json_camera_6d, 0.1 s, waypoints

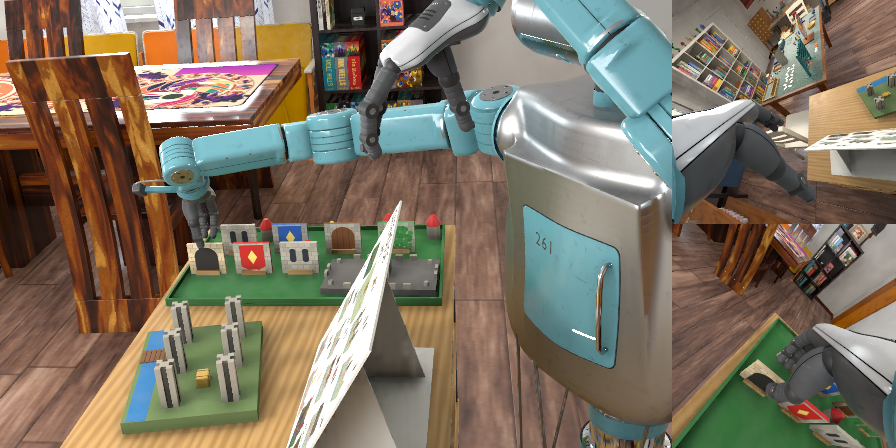R -263 26 1627, 8 92 40, 14 -40 91, 34, tips 15 22 124, 21 72 126, 4 71 125. L 87 -97 861, 8 91 40, 89 -24 38, 96, tips 15 12 123, 21 -106 124, 4 -106 125. Base. Camera 734, -8 -91 -40
{"right": {"position": [-0.263, 0.026, 1.627], "rotation": [-0.987, 0.018, 0.157, 0.137, -0.403, 0.905], "gripper": 0.034, "thumb": [0.015, 0.022, 0.124], "index": [0.021, 0.072, 0.126], "middle": [0.004, 0.071, 0.125]}, "left": {"position": [0.087, -0.097, 0.861], "rotation": [-0.440, -0.324, 0.837, 0.894, -0.243, 0.376], "gripper": 0.096, "thumb": [0.015, 0.012, 0.123], "index": [0.021, -0.106, 0.124], "middle": [0.004, -0.106, 0.125]}, "base": [0.000, 0.000, 0.000]}

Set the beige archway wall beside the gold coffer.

{"right": {"position": [-0.260, 0.043, 1.635], "rotation": [-0.987, 0.017, 0.157, 0.137, -0.402, 0.905], "gripper": 0.026, "thumb": [0.015, 0.027, 0.124], "index": [0.021, 0.066, 0.126], "middle": [0.004, 0.066, 0.125]}, "left": {"position": [0.087, -0.097, 0.861], "rotation": [-0.440, -0.324, 0.837, 0.894, -0.242, 0.377], "gripper": 0.096, "thumb": [0.015, 0.012, 0.123], "index": [0.021, -0.106, 0.124], "middle": [0.004, -0.106, 0.125]}, "base": [0.000, 0.000, 0.000]}
